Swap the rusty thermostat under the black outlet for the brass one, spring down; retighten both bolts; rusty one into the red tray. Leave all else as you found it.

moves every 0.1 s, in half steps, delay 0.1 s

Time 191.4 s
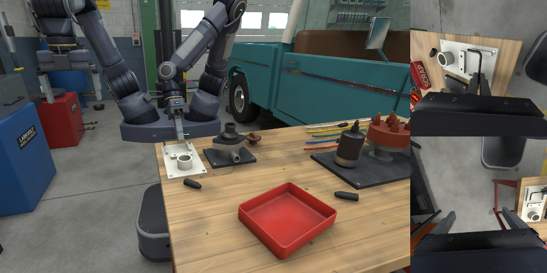C523 R413539402500600500596500528110e392467476 L482578420518587454475550583005e524473469

L502518502500498498500
L502518502
L500512502
L500508504498500500510
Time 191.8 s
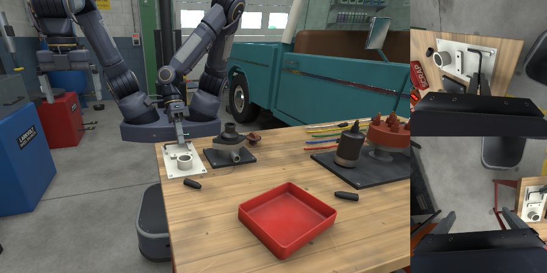C523 R413539402500600500596500528110e392467476 L483582420520587454475550583005e522474467

L500502502498500500508
hold
hold
hold
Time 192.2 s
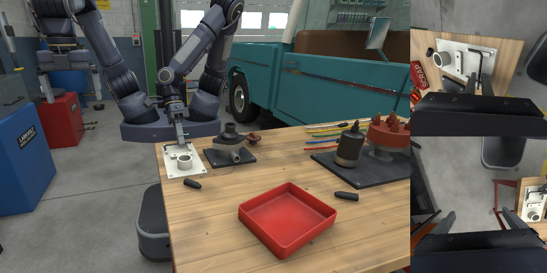C523 R413539402500600500596500528110e392467476 L483582420520586453475551582012e521475466

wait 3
L500498506
L500492508
L497476512
L497460516
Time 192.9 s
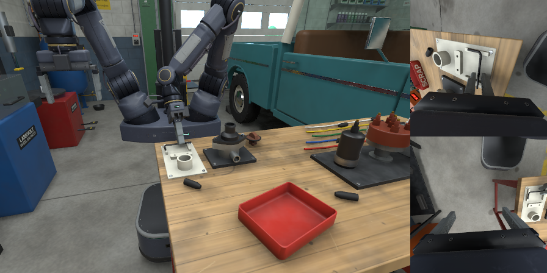C523 R413539402500600500596500528110e392467476 L482581421520586453475551582013e521474467

L503442520502494504500
L517434519504482506500
L543432515507464514500
L572440510509448523518
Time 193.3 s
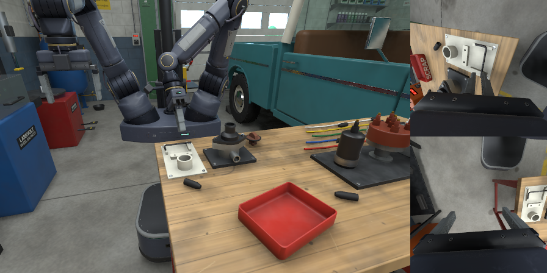C523 R413539402500600500596500528110e392467476 L484570424521588456467548581013e526470476

L596450506506432530500
L606460502502422532500
L612466501498418536500
L614470501492416536500
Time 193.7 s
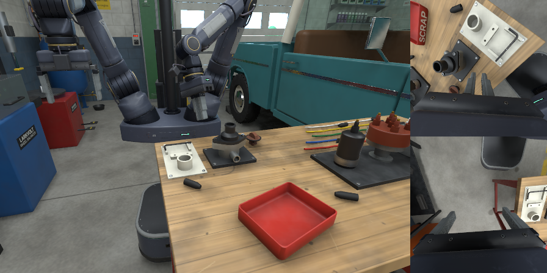C523 R413539402500600500596500528110e392467476 L504560425519593470423533554020e537467492

L612482505486418533500
L616494507482416531500
L612510511479422525500
L610520510475424521500
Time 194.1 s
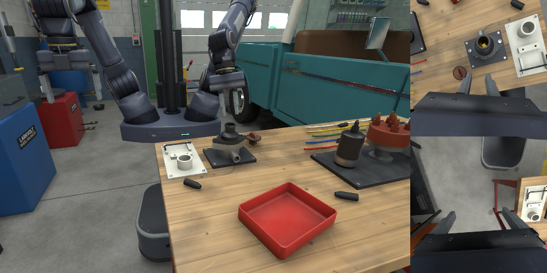C523 R413539402500600500596500528110e392467476 L527557425513594470401514499031e541467508

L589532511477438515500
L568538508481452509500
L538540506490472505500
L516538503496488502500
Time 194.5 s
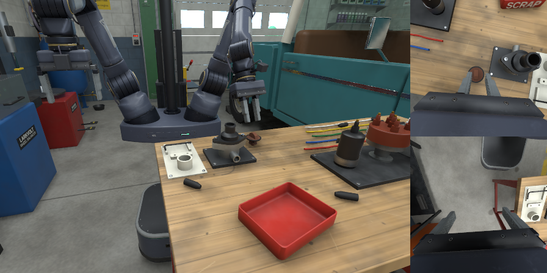C523 R413539402500600500596500528110e392467476 L544564427518591463409501458031e541466513

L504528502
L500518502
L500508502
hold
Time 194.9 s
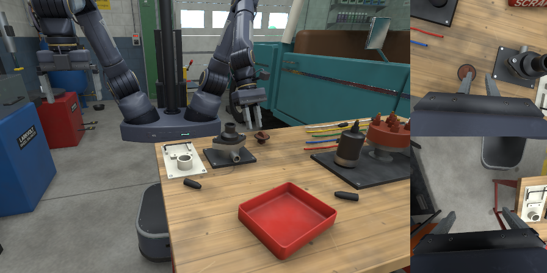C523 R413539402500600500596500528110e392467476 L545570427519591462410500456031e541467509

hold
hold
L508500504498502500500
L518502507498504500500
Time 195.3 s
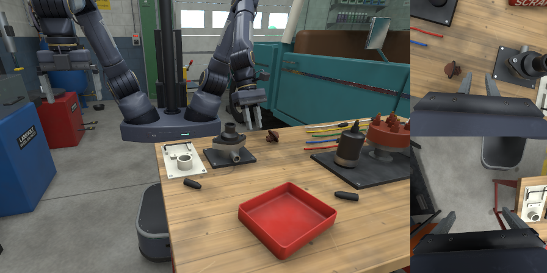C523 R413539402500600500596500528110e392467476 L545570427519591462410500456031e542467509

L531506510500506500500
L537508510500508500500
L534516508500508500500
L522524507
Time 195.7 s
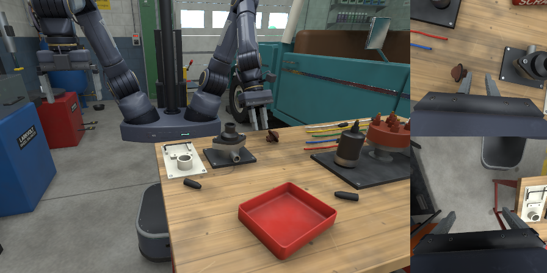C523 R413539402500600500596500528110e392467476 L552572428517591461408500460031e542467510

L510524505
L502518502500500500470
hold
L498502502
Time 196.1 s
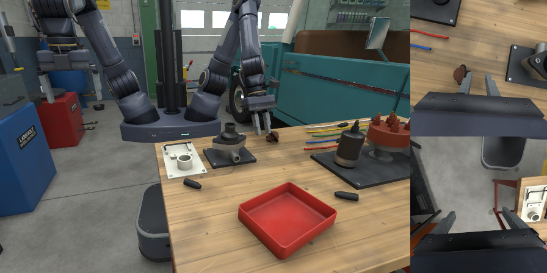C523 R413539402500600500596500528110e392467476 L554576429516591461408500461030e543467507

hold
hold
hold
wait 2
L500490502500500500520
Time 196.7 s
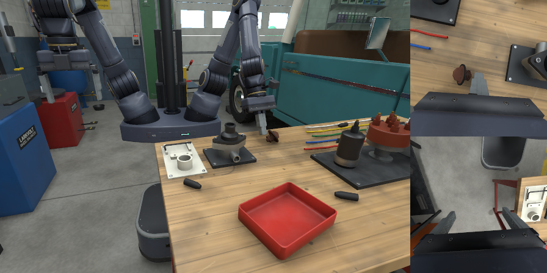C523 R413539402500600500596500528110e392467476 L553576429516591461408500461000e543467507

L502482502500504500500
L506472502500514500500
L510468505500524500500
L510476503498518500500
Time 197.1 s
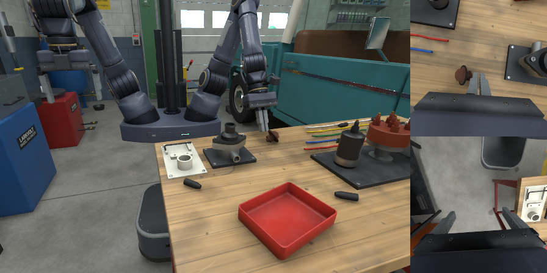C523 R413539402500600500596500528110e392467476 L554573429514591460406500467012e542467509

L504490502
L500498500500502498500
hold
hold
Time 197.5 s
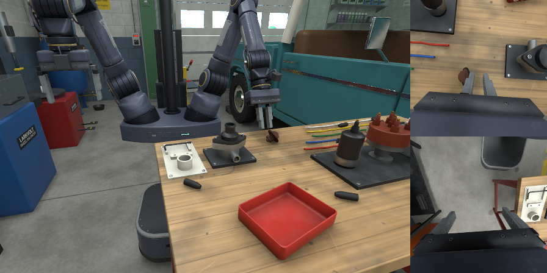C523 R413539402500600500596500528110e392467476 L555571429512591459404500473020e541467512

Le508504504
hold
hold
hold
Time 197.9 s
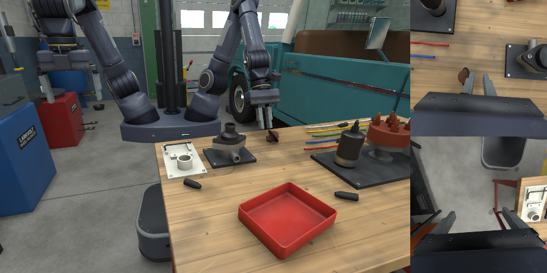C523 R413539402500600500596500528110e392467476 L555571429512591459404500473020e542467513

hold
Le510502503
hold
hold
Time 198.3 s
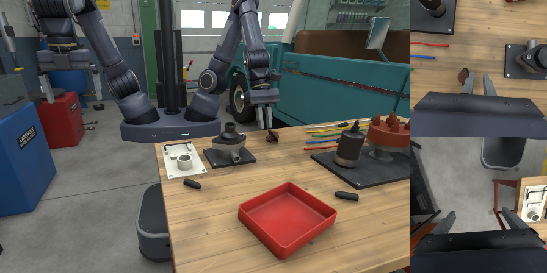C523 R413539402500600500596500528110e392467476 L555570429512591459404501473020e542467513

Le510506505
hold
Le516508507
Le520508507
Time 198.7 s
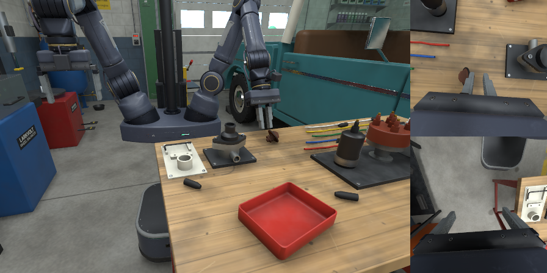C523 R413539402500600500596500528110e392467476 L555571429512591459404501473020e544468514

Le525512510
L498498502e529514512
Le535518514
L500498502500502500540e545526517
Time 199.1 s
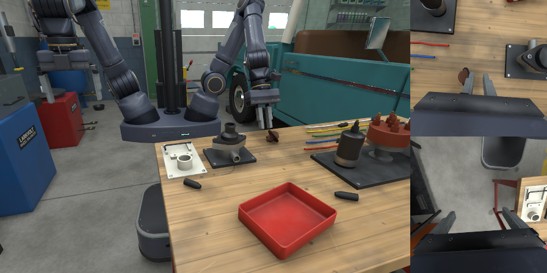C523 R413539402500600500596500528110e392467476 L555571429512590459404500473020e549470515

L510494505500526500540e574548538
L526486508500558500540e608586566
L539484510500584500540e628626578
L543488513500596500540e623648557
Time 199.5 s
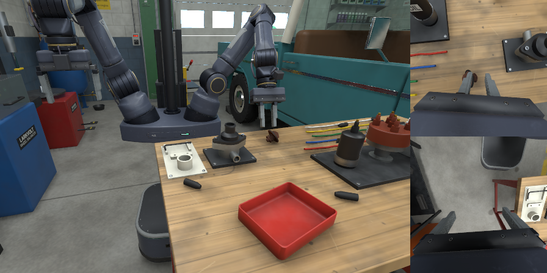C523 R413539402500600500596500528110e392467476 L558569430501591458400501498037e563480523

L541496514500606500534e607650528
L533502516500612500500
L523508515500610500500
L511512513500600500500
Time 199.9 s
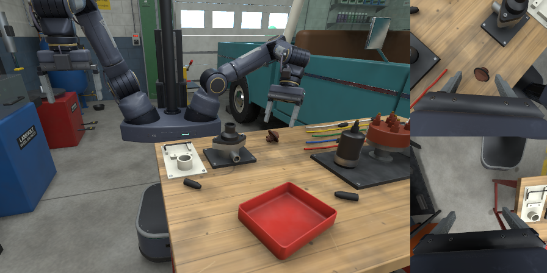C523 R413539402500600500596500528110e392467476 L567568432472590468425500566078e585509530

L503514510502582498500
L500512508502556498500
L498506506500532498500
hold
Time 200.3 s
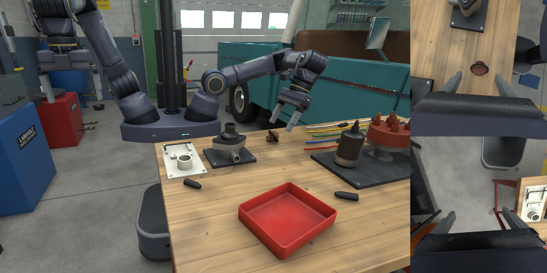C523 R413539402500600500596500528110e392467476 L568571434460591486468500595078e592522521

hold
L498498502500500500500
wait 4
L496498500
hold
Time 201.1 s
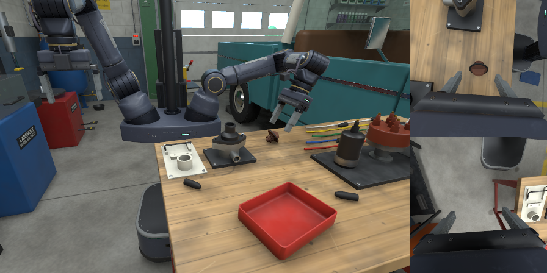C523 R413539402500600500596500528110e392467476 L568571434460591487471500596078e592523520

hold
hold
L496504502
L492510500
L486520497
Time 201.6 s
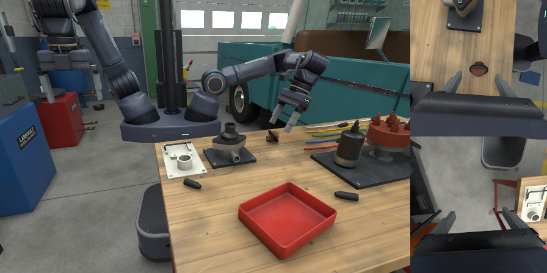C523 R413539402500600500596500528110e392467476 L568572434460591487471500596078e592523520

L484528495500502500500
L482532495
L482532497
L484524497
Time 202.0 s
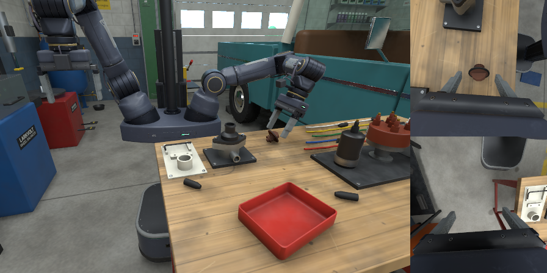C523 R413539402500600500596500528110e392467476 L565577433459591488471500596078e593526518

L490518499500500500460
L494508500500500500460
L498502500500500500460
L498498502500500498460
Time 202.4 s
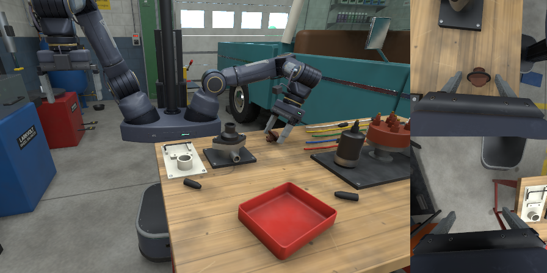C523 R413539402500600500596500528110e392467476 L563581432459591488471500596072e594527517

L498498502500500500460
L498498502500500500490
L500498502500500500490
L498498502500500500490
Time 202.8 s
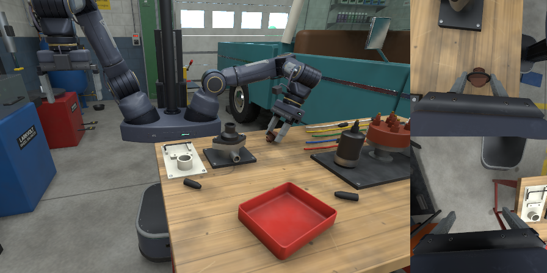C523 R413539402500600500596500528110e392467476 L563581432459591488471500596053e594527517

L498498502
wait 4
L498494502
L498486500
L498468498500492498500
L498452492500484498500
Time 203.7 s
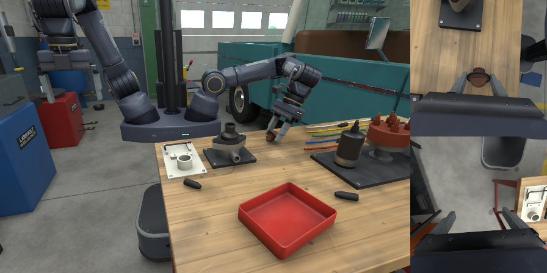C523 R413539402500600500596500528110e392467476 L563581432459591488471500596053e594527517

L495442476498474500500
L491442453498466502500
L484454427500460500500
L480468405500456500500
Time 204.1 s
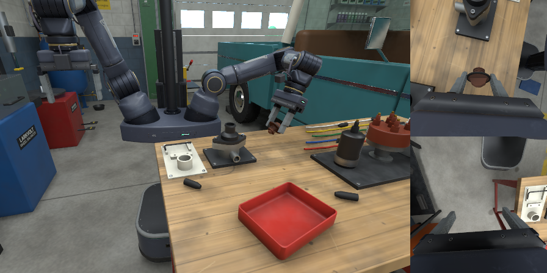C523 R413539402500600500596500528110e392467476 L562570427462591481456500590053e592520516

L476480392498456500500
L477484384498454500500
L477486386498456498500
L477486388498456498500
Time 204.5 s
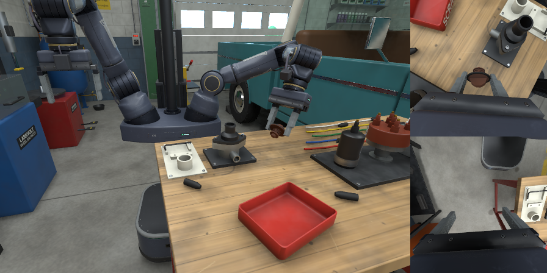C523 R413539402500600500596500528110e392467476 L558566406469591471430499572053e589514500

L477490388498454500500
L480494391498454500500
L480502393498456500500e462506404
L480506397498456498500e457510405
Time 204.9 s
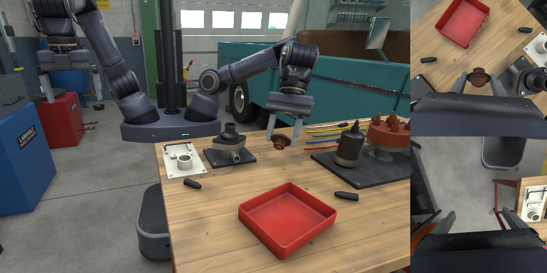C523 R413539402500600500596500528110e392467476 L553564383480591463411499546053e582511481

L482508399500456498500
L482508401500456498500
L482510401498456500500
L482510403498456500500
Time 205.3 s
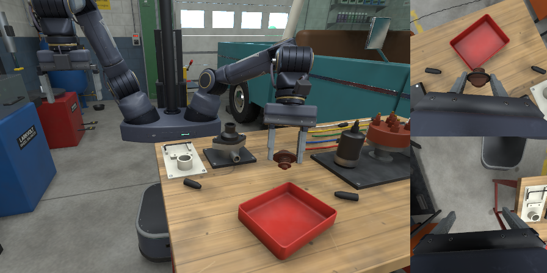C523 R413539402500600500596500528110e392467476 L549565362493591459401500517053e572513462

L483510409498458498500
L485508421498464498500
L489506447498474498500
L494504468500484498500
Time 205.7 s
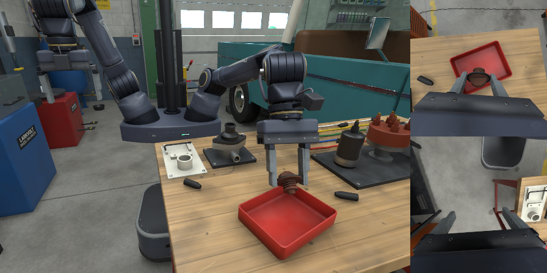C523 R413539402500600500596500528110e392467476 L545567343504591458401500488053e556518445

L499502486
L500500498500498500500
hold
hold
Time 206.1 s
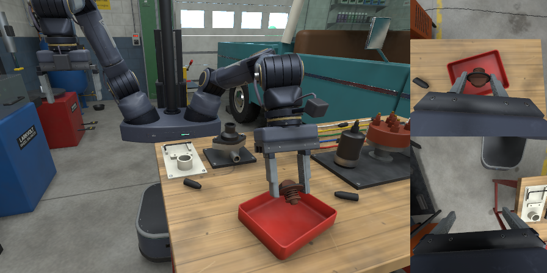C523 R413539402500600500596500528110e392467476 L544568338508591459402500481053e550520440

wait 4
L500500502
hold
hold
hold
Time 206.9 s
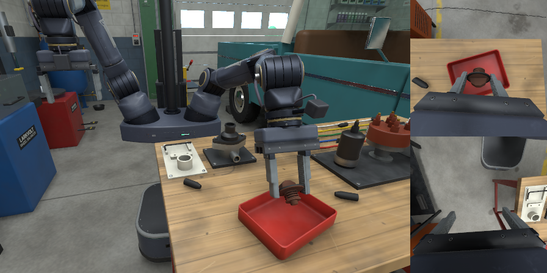C523 R413539402500600500596500528110e392467476 L545568338508591458402500481053e550520440

L500506504
L500518504
L502536502
L502548502
L502546502
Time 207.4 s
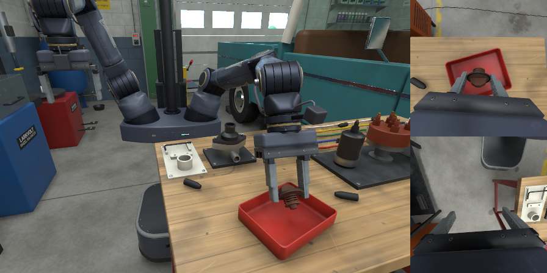C523 R413539402500600500596500528110e392467476 L545572338508591459402500481053e551521440

L502532502
L498518502
L498508502
hold
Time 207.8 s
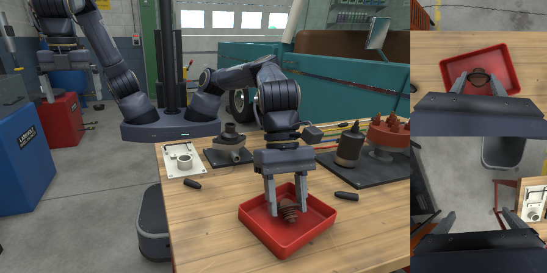C523 R413539402500600500596500528110e392467476 L545580338508591459402500481053e553524440

L500498502500500500513
hold
hold
hold
hold
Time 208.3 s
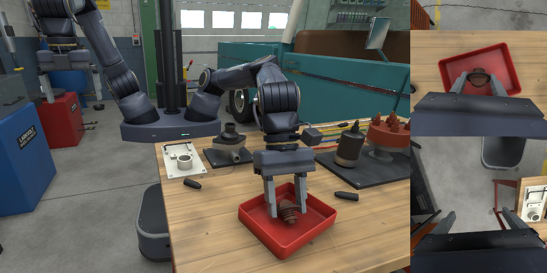C523 R413539402500600500596500528110e392467476 L545581338508591459402500481058e553525440

hold
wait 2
L500492502
L500482504
L498462508
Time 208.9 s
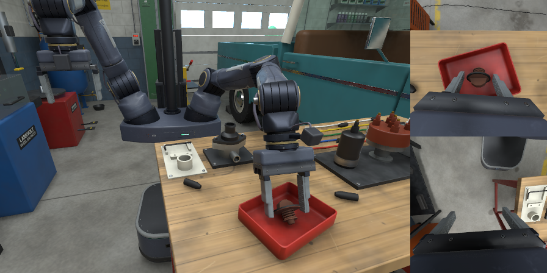C523 R413539402500600500596500528110e392467476 L545580338508591459402500481066e553525440

L497446516
L494430528502500500500
L494424542506500500500
L486422559516500503500
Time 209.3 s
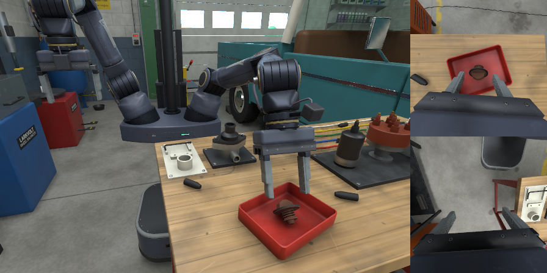C523 R413539402500600500596500528110e392467476 L544568342508591459402500481066e553519443

L484428573524500505514
L481434587534500508500
L482440593540500508500
L481446589540500508500
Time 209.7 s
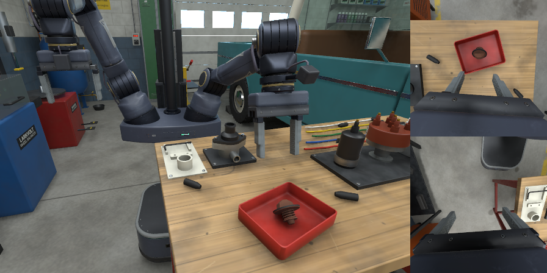C523 R413539402500600500596500528110e392467476 L541554357504597476402500481072e554510447

L483454577536500506500
L489466557526500506500
L492478538518500503500
L495490520
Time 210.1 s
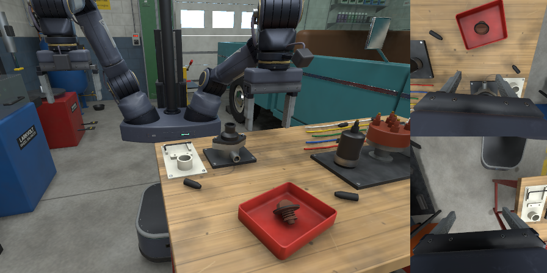C523 R413539402500600500596500528110e392467476 L539546371500600497402500481080e551505448

hold
hold
hold
hold
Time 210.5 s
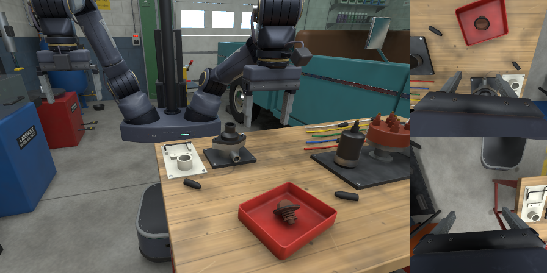C523 R413539402500600500596500528110e392467476 L538545372500600500402500481080e550505448

hold
hold
hold
hold
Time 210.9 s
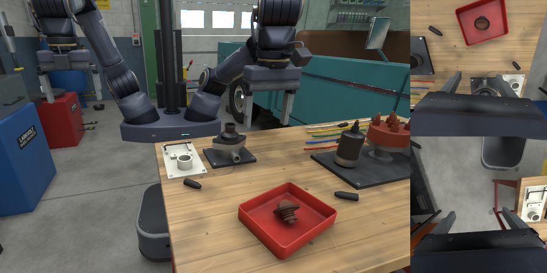C523 R413539402500600500596500528110e392467476 L538545372500600500402500481080e550505448

hold
hold
hold
hold
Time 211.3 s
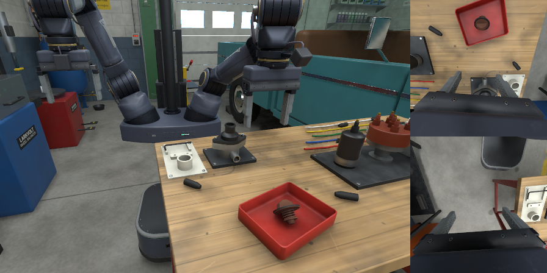C523 R413539402500600500596500528110e392467476 L538545372500600500402500481080e550505448

done
